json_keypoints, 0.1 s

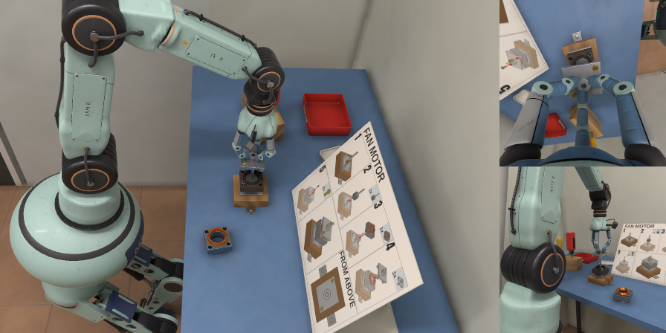R 327 119 158, -1 0 -100, -82 57 1, 15, tips 0 -15 147, 15 10 147, -12 6 146. Base. Camera 356 -683 998, -3 67 -74, 99 12 7
{"arm": {"points": [327.6, 118.9, 278.0, 341.4, 109.2, 157.9, 312.4, 129.3, 158.1], "thumb": [0.0, -15.1, 146.7], "index": [14.9, 9.7, 146.5], "middle": [-12.5, 6.4, 146.1]}, "base": [0.0, 0.0, 0.000]}

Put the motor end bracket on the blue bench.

{"arm": {"points": [328.0, 118.9, 277.6, 335.6, 113.3, 157.5, 318.6, 125.0, 157.7], "thumb": [0.0, -4.7, 141.3], "index": [2.1, -0.4, 139.0], "middle": [1.1, 0.3, 138.4]}}
